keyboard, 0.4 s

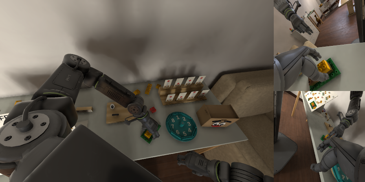R 212 559 41, -1 100 0, -82 0 58, 47, tips 13 9 104, 20 68 105, 5 69 105, -9 34 55, -18 32 50. L 64 594 193, -1 100 -1, -80 0 60, 51, tips 13 -7 105, 20 -71 105, 5 -71 105, -8 -34 54, -18 -33 50. Base. Head 31 50. Camera 1405, 0 77 64, 100 0 0

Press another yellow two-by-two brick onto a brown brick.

L> a14 r39 w58 q11 z3
